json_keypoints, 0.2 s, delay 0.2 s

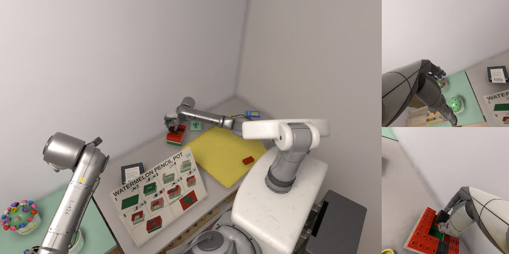R 791 -356 899, 0 0 -100, 96 28 0, 14, tips 15 29 134, 17 70 136, 7 48 68, -11 47 60. L 606 297 1284, 0 0 -100, -100 0 0, 104, tips 9 10 133, 25 -112 135, 6 -113 135, -11 -113 131. Base. Camera 17 417 1913, 46 -57 -68, -79 -62 -1
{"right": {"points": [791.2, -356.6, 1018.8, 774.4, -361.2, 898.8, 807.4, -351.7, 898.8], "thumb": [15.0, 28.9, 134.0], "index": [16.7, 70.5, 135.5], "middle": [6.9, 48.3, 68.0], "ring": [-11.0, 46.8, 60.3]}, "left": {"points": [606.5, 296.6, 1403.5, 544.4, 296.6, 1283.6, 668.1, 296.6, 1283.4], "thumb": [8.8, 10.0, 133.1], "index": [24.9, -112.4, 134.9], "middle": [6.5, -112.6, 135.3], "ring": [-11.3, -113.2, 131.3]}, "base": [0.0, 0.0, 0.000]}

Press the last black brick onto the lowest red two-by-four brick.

{"right": {"points": [793.5, -355.8, 1016.3, 784.9, -359.2, 896.2, 804.1, -352.5, 896.4], "thumb": [16.9, 54.1, 126.2], "index": [20.3, 46.3, 127.2], "middle": [6.9, 48.3, 67.9], "ring": [-11.0, 46.9, 60.3]}, "left": {"points": [606.6, 296.8, 1403.4, 544.5, 296.6, 1283.6, 668.2, 296.6, 1283.3]}, "base": [0.1, 0.0, 0.000]}
